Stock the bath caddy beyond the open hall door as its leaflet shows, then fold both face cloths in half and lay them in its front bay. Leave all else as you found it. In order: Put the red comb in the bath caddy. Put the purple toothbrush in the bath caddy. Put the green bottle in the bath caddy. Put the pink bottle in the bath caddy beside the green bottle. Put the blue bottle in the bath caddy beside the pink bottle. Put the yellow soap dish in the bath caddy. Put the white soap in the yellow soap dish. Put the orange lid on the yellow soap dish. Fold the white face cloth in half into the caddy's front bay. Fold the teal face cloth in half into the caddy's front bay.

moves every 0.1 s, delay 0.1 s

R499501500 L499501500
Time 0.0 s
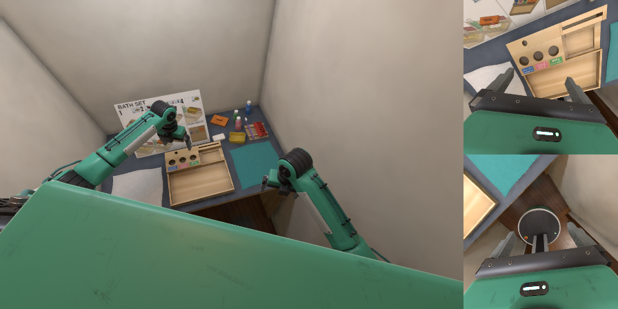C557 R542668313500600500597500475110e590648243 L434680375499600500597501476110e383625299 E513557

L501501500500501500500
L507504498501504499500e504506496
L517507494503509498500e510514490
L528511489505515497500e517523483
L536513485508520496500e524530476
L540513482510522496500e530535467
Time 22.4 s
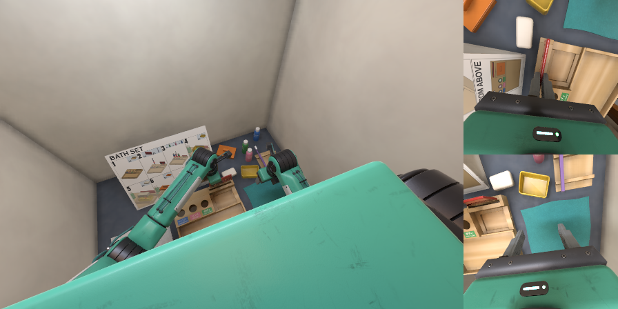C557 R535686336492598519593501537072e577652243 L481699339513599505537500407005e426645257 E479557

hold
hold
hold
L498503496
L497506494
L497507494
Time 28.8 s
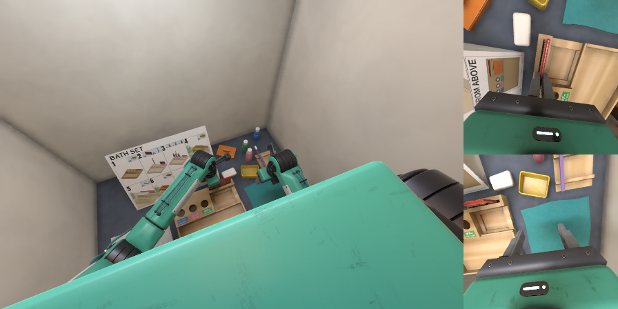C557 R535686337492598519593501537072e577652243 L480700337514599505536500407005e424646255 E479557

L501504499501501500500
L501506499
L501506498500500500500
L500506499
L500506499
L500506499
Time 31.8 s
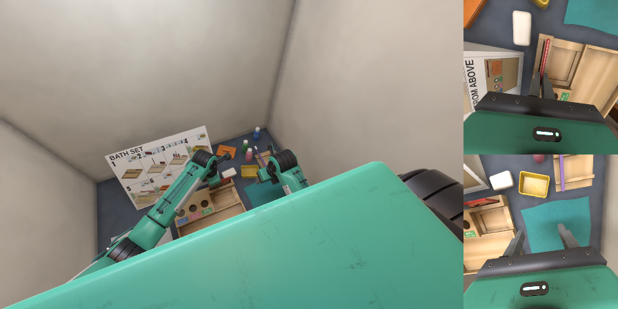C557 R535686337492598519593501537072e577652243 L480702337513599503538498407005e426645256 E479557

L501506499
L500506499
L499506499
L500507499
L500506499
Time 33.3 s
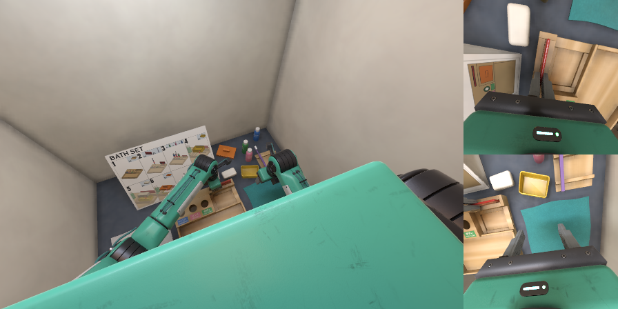C557 R535686337492598519593501537072e577652243 L480711338513599503538498407005e428646256 E479557

hold
hold
hold
hold
hold
R500500499500500500460 L500501499500500500521
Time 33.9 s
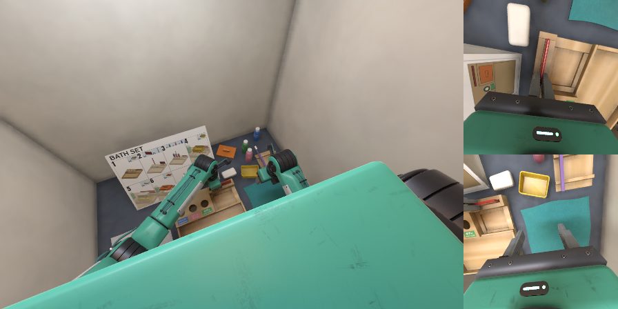C557 R535686337492598519593501537072e577652243 L480711338513599503538498407005e428645256 E479557

hold
hold
hold
R500501500 L500499499
R501504508498500499500 L498488498500499500500
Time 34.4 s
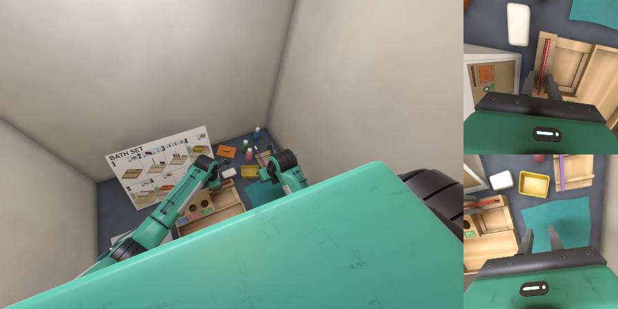C557 R535686337492598519593501537032e577652243 L480711337513599503538498407026e428645256 E479557

R502508519494500497500 L495475497500496500500
R503512532490500496500 L485473494500489500500
R503516542487501495500 L473479490500480499500
R504518548486501494500 L463487487500473498500
R504517549485500494500 L457491485500468497500
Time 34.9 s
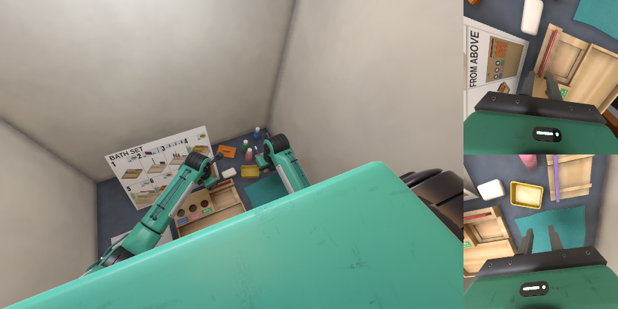C557 R537693354499600501593501536032e571654269 L470699334513599507560498420026e421648248 E479557

R505517549485500494500 L455494483500466497500
R505517549486501493500 L455494482500466498500
R504517547487501494500 L455494481500465498500
R504517539488500495500 L458495480500466498500
R503519527492500496500 L459495476500465498500
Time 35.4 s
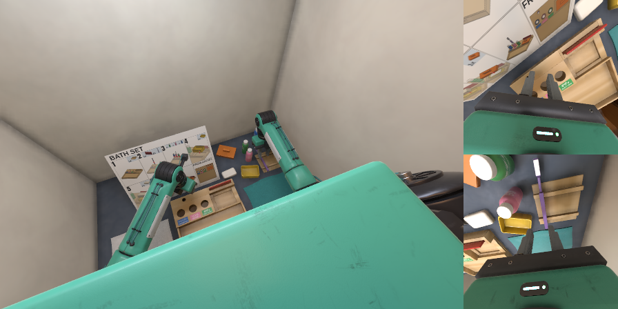C557 R540702379509596474594501535032e562644304 L447695325511598515595494470026e417652229 E479557

R502521512497500498500 L462494474500466498500
R501516503 L463494471500466498500
L465494468500466498500
L468495466500465498500
R500501499500500500500 L470495464500466498500e522502463
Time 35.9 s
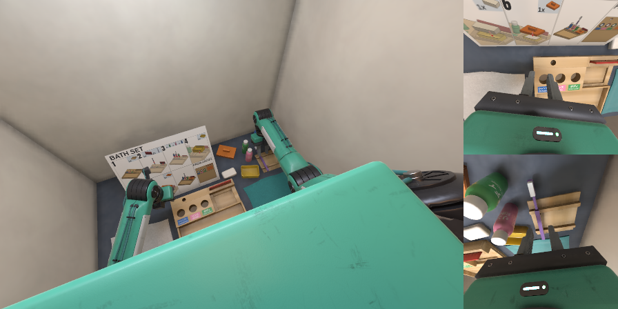C557 R540707383511595471594500535032e559641310 L428692311504598520594490531026e421654209 E479557

L471494462500466498500e525500463
L472494459500465498500e525498464
L474494459500466498500e526497467
L474495459500467498500
L478496466500472498500
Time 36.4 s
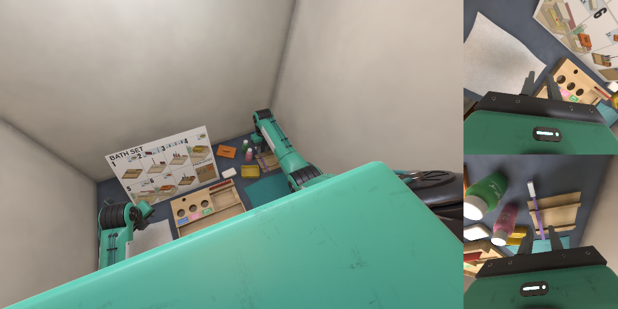C557 R540708383510595471594500535032e559641310 L413688291496598520558486580026e434653191 E479557

L484497474500478499500
L492499486500488499500
L497500494500496500500
hold
hold
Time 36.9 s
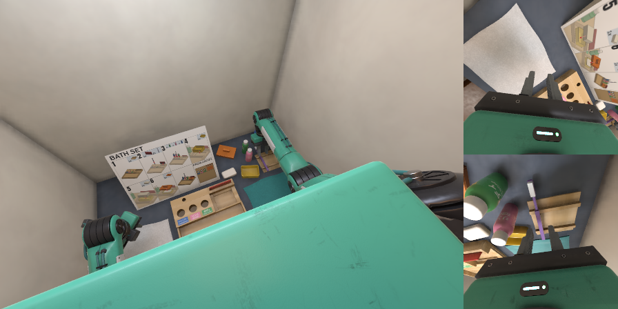C557 R540708383511595471594500535032e559640310 L409687284493598519540485590026e439652187 E479557

R499509498
R499517498
R499521498
R500520499
R500519498
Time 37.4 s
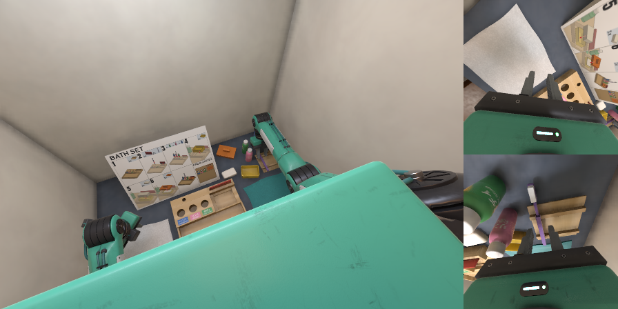C557 R540715383511595471594500535032e557640311 L409687284493598519540486590026e439652187 E479557

R500516499
R500510499
hold
hold
hold
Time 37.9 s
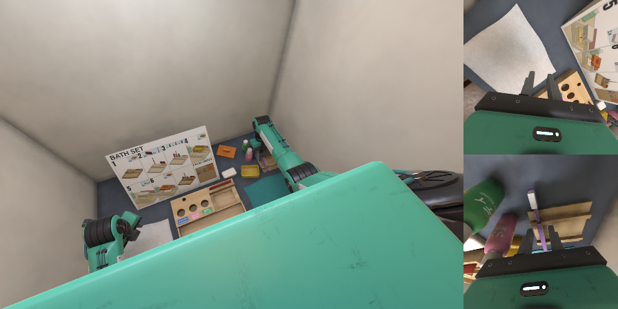C557 R539718383508596472594503535032e556639313 L409687284493598519541485590026e439652187 E479557

R502505497499500495500
R502503497499500494500
R502505497499500494500
R502508497
hold
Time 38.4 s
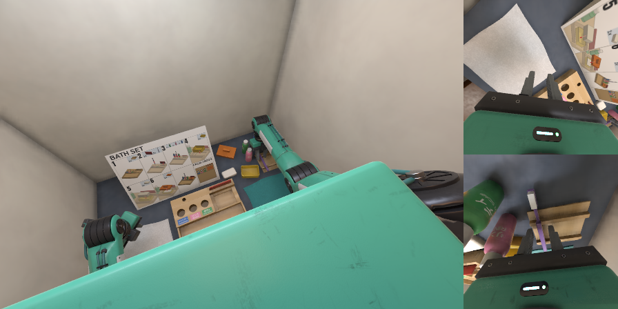C557 R540718384511595472594500535032e556639313 L409687284493598519541485590026e439652187 E479557

hold
R502506496498501495500
R502505496
R502507496
R502509496
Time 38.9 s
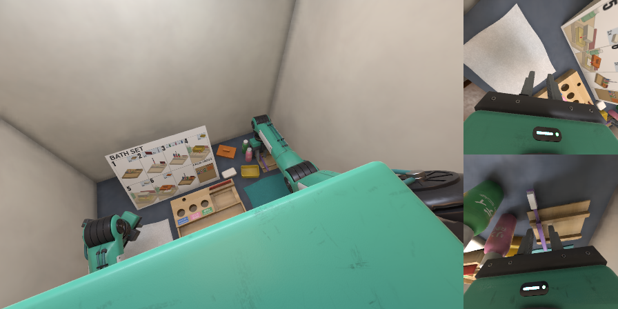C557 R540717384511595471594500534032e556639313 L409687284493598519541485590026e439652187 E479557

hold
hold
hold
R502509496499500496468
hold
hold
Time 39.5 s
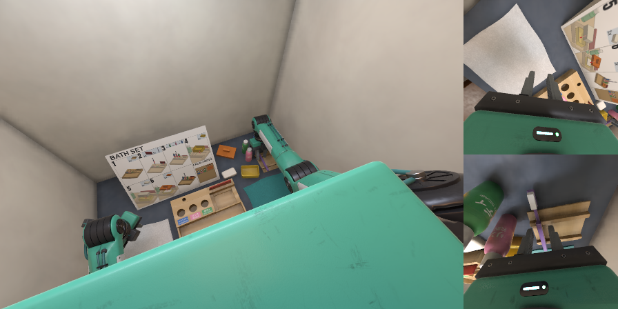C557 R540718384510595471594501534017e556639314 L409687284493598519541485590026e439652188 E479557

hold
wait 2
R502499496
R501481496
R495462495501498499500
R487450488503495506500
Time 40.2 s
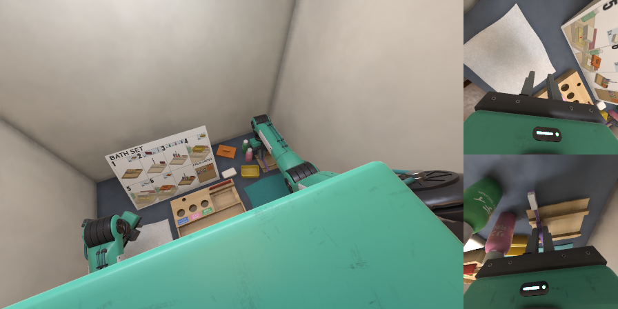C557 R539712382513595471594497535010e557640310 L409687284493598519541486590026e439652187 E479557

R478455475506491512500
R468466465510488517500
R460479457512485521500
R455489454513483524500
R453494454513482524500
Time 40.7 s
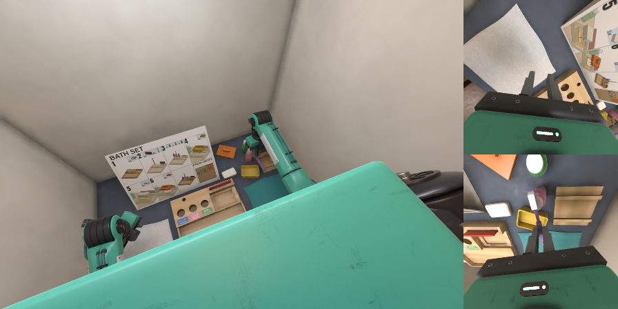C557 R524694368492599487583514554010e563651286 L409687284493598519541486590026e439652187 E479557

R451495455514483525500e502513442
R449495457514483525500e500509444
R447494460515483525500e499505450
R445493464514483524500e498502459
R443493467514483525500e496502467
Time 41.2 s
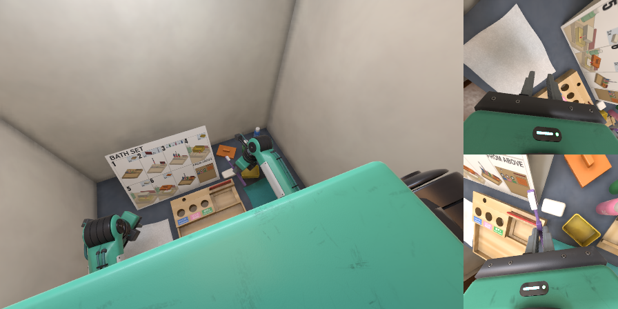C557 R498692347453588503553526581010e563655260 L409687284493598519541485590026e439652187 E479557

R440492470515482525500e494501474
R439492473515483525500e491500482
R438492475514483525500e487500490
R438492477514483524500e484501498
R441492479514484523500e482501503
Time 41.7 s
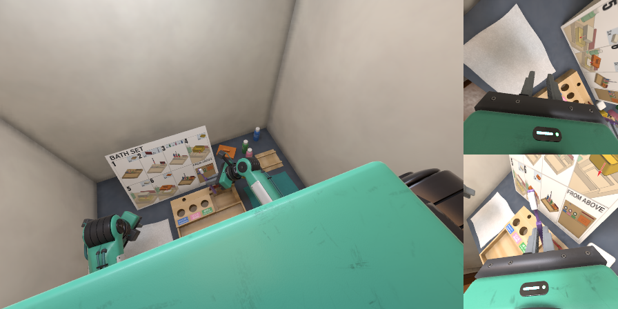C557 R466687333419559502514517598010e557656252 L409687284493598519541485590026e439652187 E479557

R446492480512486521500e480500506
R458497484510489517500e482500507
R474506489506492511500e486500506
R488510495503496505500e492500505
R496507498
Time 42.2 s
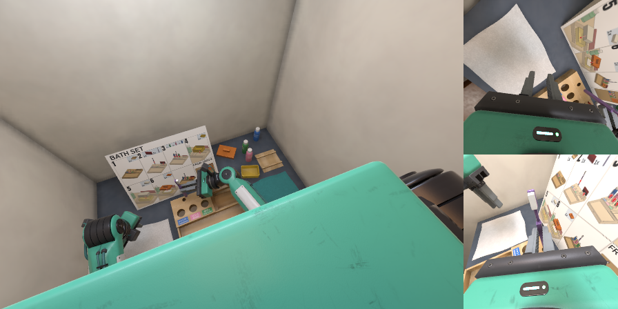C557 R444686325406534492492501600010e549656255 L409687284493598519541485590026e439652187 E479557

hold
hold
hold
R501502499500500501500
R501503498500500502500
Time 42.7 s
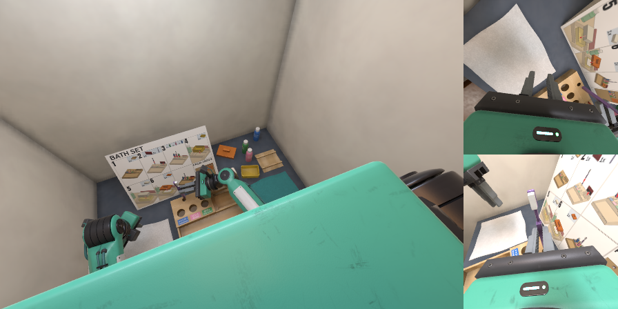C557 R444688325406533492491500600010e549656255 L409687284493598519541486590026e439652187 E479557

R500504497500500503500
R499504496500500503500
R500506496500500503500
R501506498
R501507499
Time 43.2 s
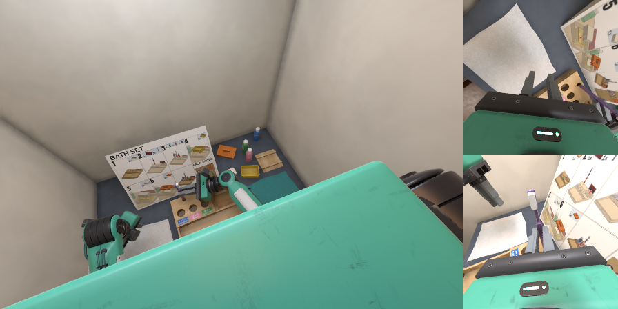C557 R443690324405529492491500600010e549656254 L409687284493598519541485590026e439652187 E479557

R500506499
R500507499
R500506500
R501507500
R501507500
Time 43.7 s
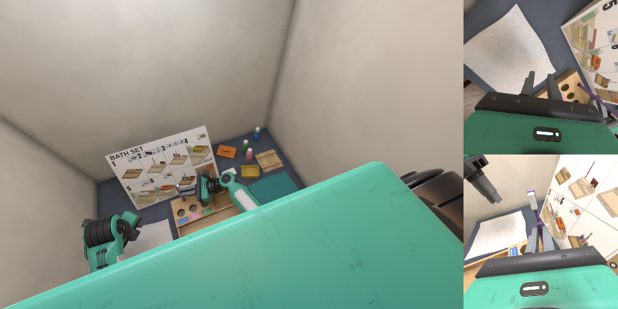C557 R443693324405529492491500600010e548656255 L409687284493598519541485590026e439652187 E479557

R501507499
R500506499
R500506499
R500506500
R501506500
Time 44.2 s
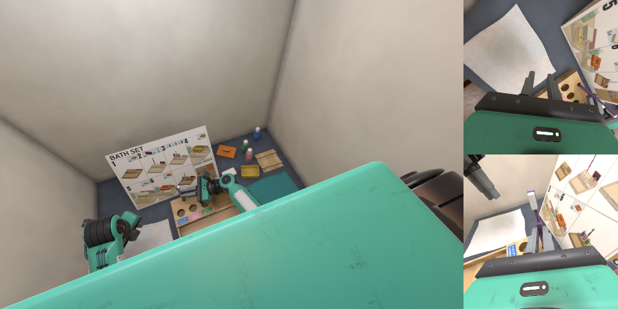C557 R443696324405529492491500600010e548656255 L409687284493598519541485590026e439652187 E479557

R501506500
R500507500
R500507499
R500506499
R501506499
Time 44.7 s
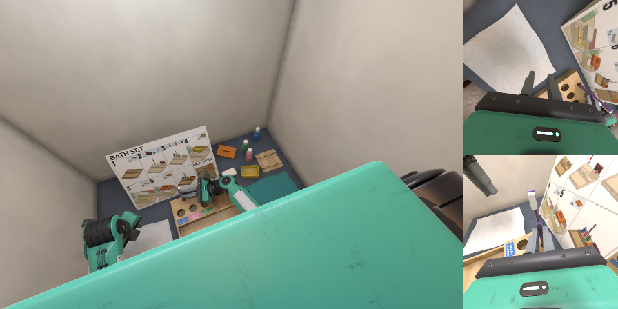C557 R443699324405529492491500600010e547656256 L409687284493598519541486590026e439652187 E479557

R501500499
hold
R500501500
R500501500
hold
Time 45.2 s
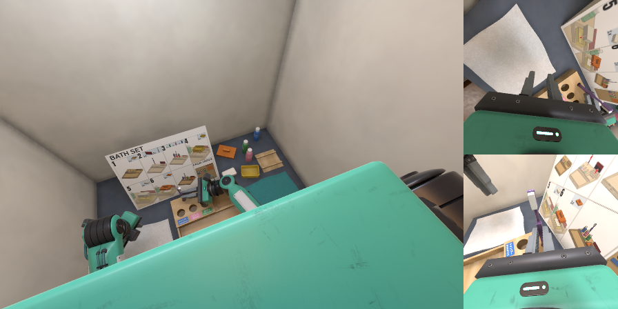C557 R443699324405529492491500600010e547656256 L409687284493598519541486590026e439652187 E479557

hold
R500501499500500500540
hold
hold
hold
R501500500
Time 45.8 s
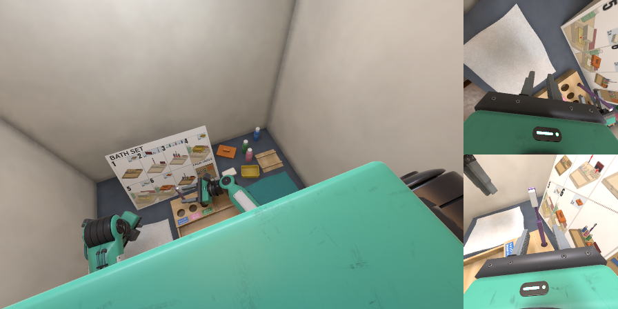C557 R443699324405529492491500600050e547656256 L409687284493598519541486590026e439652187 E479557

R511497502
R524493506499501499500
R538490516497506496500
R546489528495512492500
R549490540493517488500e523499496
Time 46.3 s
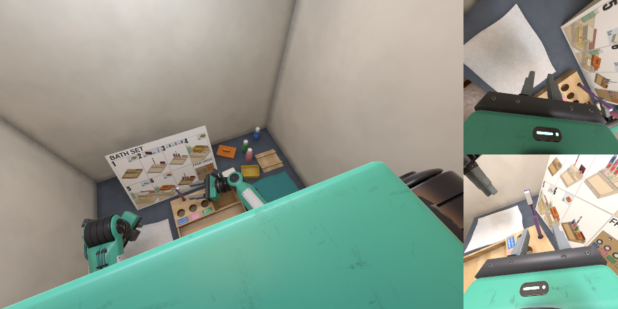C557 R457695330406534499500504600050e556656254 L409687284493598519541485590026e439652187 E479557

R545492548491521485500e513499500
R543494552490524483500e505500505
R543494554490525483500e499501509
R544494554490526483500e492501514
R544495553489525483500e486500519
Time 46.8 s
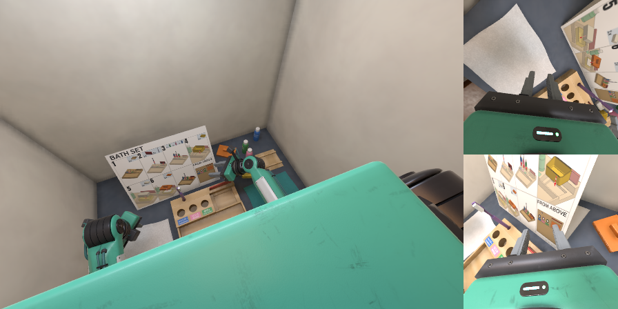C557 R481691357425561526543515589050e559656257 L409687284493598519541486590026e439652187 E479557

R545494553489525482500e483499526
R545494552490525482500e482498532
R546493552490526482500e482497537
R546493550489525482500e482494543
R542494545490523483500
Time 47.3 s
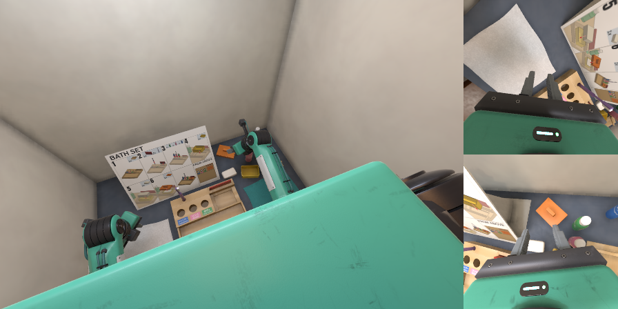C557 R505687384463585537581510557050e551654275 L409687284493598519541486590026e439652187 E479557

R537496539492520485500
R526505527494515489500
R516514515496509494500
R506515505
R502507501500501499500
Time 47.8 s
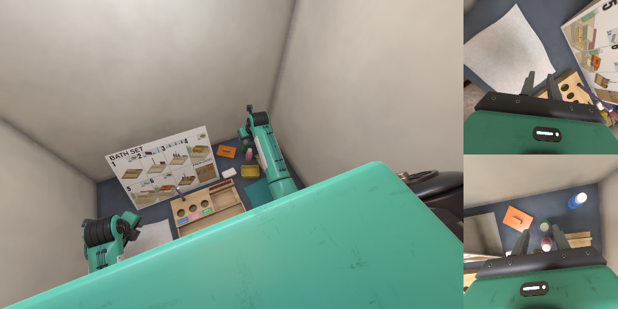C557 R517690396485593534593501537050e548651288 L409687284493598519541486590026e439652187 E479557

hold
R500500498
hold
R501507500
R502514503500499500500
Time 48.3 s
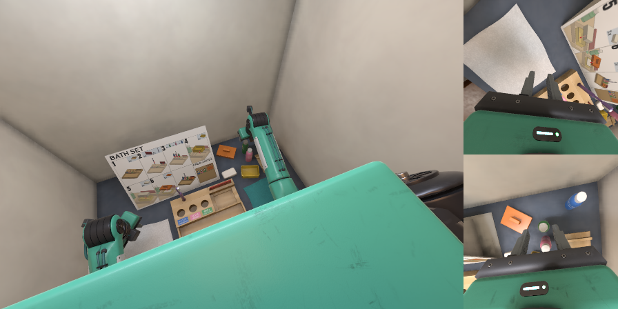C557 R517691396486593535593500537050e548651288 L409687284493598519541486590026e439652187 E479557

R503519503
R502519502
R501519500
R500517499
R500512499
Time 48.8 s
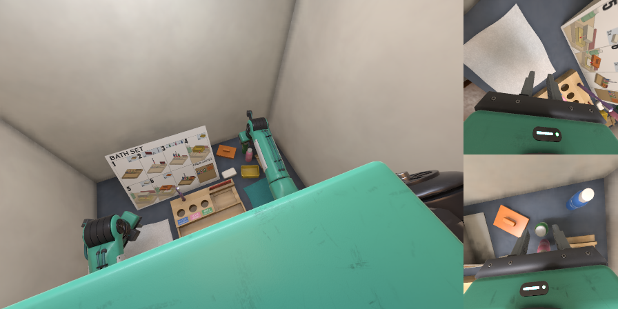C557 R518701397486593534593500537050e548651288 L409687284493598519541486590026e439652187 E479557

R500505499
hold
hold
hold
R501500499500500499460
R501500499500500499460
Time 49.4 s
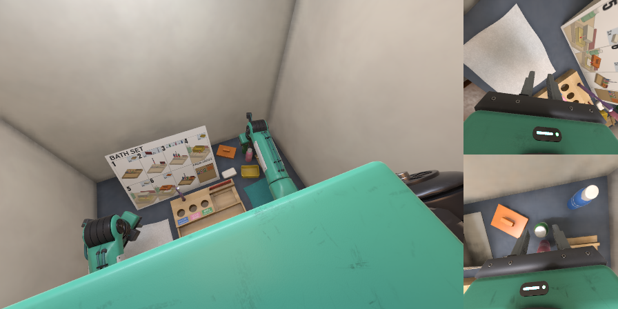C557 R518702397486593534593500537035e548651288 L409687284493598519541486590026e439652187 E479557

R500500499500500500465
hold
hold
R500491499
R500478498
R496465493500499500500
